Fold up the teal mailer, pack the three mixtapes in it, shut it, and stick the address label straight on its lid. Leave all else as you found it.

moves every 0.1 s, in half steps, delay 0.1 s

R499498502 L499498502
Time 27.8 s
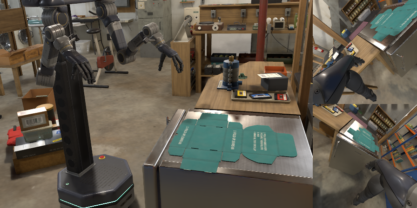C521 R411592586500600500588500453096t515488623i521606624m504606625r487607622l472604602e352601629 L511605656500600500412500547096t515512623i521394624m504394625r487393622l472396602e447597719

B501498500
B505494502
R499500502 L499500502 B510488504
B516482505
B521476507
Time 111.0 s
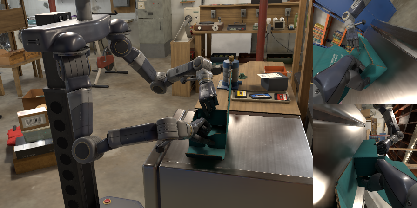C521 R544636507579561505508482598000t513543623i516554626m506545562r490543556l478542551e433630490 L551631559530593480529511595005t517467623i519438625m507456564r490458557l478458552e497619640

L502500506469512509500
L504502505475510507500t502483494i503518493
L501510504486504503500t502484494m500500499
L500518500t502485495
L499524498503500501500
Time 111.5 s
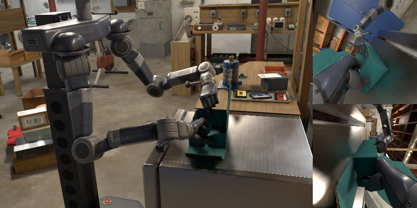C521 R544636507579561505508482598000t513543623i516554626m506545562r490543556l478542551e433630490 L551632560522587456536535587004t516465623i515438625m507455563r489457556l478458551e492622640

L499530496504500501500t502488496
L501534496506500500500t503489497
L500538494511498501500t501488496i503519493
L498542494511498501500
L498546494511498501500
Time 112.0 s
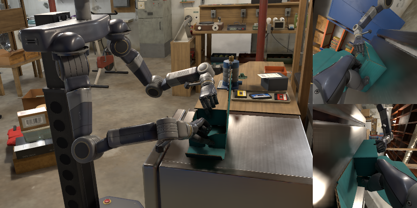C521 R544636507579561505508482598000t513543623i516554626m506545562r490543556l478542551e434630490 L552633560524587458535533588002t515463622i515438625m507453562r489457556l478458551e492623640

L500548494511498502500
L500548494511500502500
L500546494511500501500
L500544494509500501500
L500544494508500504500
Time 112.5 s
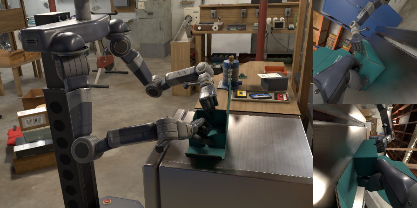C521 R544636507579561505508482598000t513543623i516554626m506545562r490543556l478542551e434630490 L552634560526589464534527590000t514463622i516444623m507453562r489457556l478458551e492622640

hold
hold
hold
R501512502t504520491i504477489 L499530498t502492498i501507498
R501504502t501505498i501494498 L499516498503502503500t500498500i500502500m500500501
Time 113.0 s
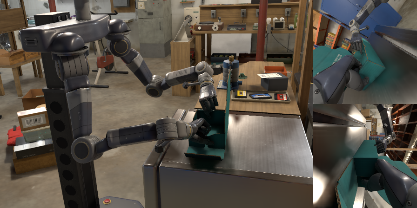C521 R544637507579562505508482598000t513543623i516554626m506545562r490543556l478542551e434630490 L552634560527590465533525591000t514464622i516444623m507453562r489457556l478458551e492622640

R503496501t500499500i500501500 L500502500499502503500t500501500i500499500
R503486501499500498500t500498500i499502500 L500492500t500502500i500498500e506492506
R500466500503498509500t499497500i499503500 L499486496504498501500t500503500i500497500e511488507
R494450502508498523500t500495500i499505499m500500501r500499501l500500501 L494486494509496497500t501506500i500494500m500501501r500500501l500500501
R494444500510498528500t501489500i499510499m500499505r500498504l501498503 L491490493509496497500t501517501i499483501m500503504r500502503l501502503
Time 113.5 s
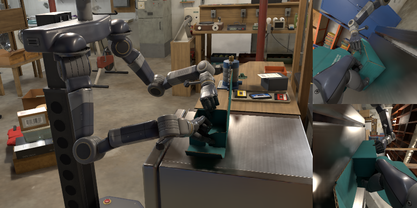C521 R544633507576565506507482598000t513540623i516556626m506545562r490543556l478542551e435629487 L552633560525591466533525591004t513467622i516442624m507453562r489457556l478458551e494621641

R495448498510498530500t501491501i499508500m500499504r500499503l501497504 L494494494509496497500t501524502i499475502m499501504r500501503l500501503
R487466486509498531500t501493501m500499507r500498506l500499503 L497498492514496497500t501522501i499477501m499501506r500502506l501502505
R474484475509500531500t501498501i500501500r500499504l500499502 L497500491516496497500t501514501i500485500m499500506r500501504l500501503
R468492469509500533500m500500504r500500504l500500502 L495502491516494497500m500500505l501500502
R468496469509500531500t501500500m500501503r500501503e509472471 L495502491516494497500t500503500m500501505r500500502l501500502
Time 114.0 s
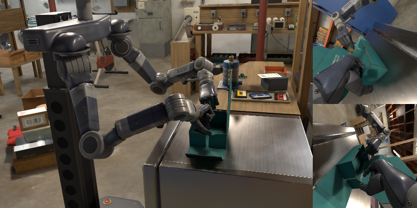C521 R540623504555583514512476596010t514529624i515565626m507543569r490541562l478540555e444619477 L551631558529593478530513594043t515492624i515414625m506455569r490459562l478461556e497618640

R472500474509500526500m500500502r500500502l501500502e505476477 L501502489517494500500r500500502
R478506478507500521500m500500502r500500502 L505504490518496504500l500500502
R484510484503500516500m500500502r500499501l500500502 L509506489520496510500r500500502l500500502
R488516489502500512500r500499501l500500502 L510506486520496514500
R491522493 L514508485521496518500
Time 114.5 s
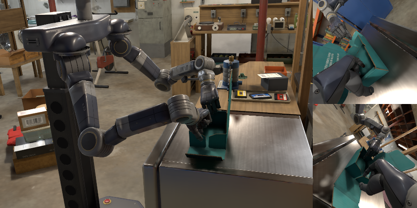C521 R533624498534592520518473595010t515529624i515565625m507544573r490541565l479539558e446614472 L552633555527596496525497597046t515495624i515412625m506456574r490459565l478460559e505612636

R495524498501500502500 L516510486522496520500
R496520501 L510520492513498514500
R497516503 L501532497
R499512504 L497538503
R501510508 L497534503
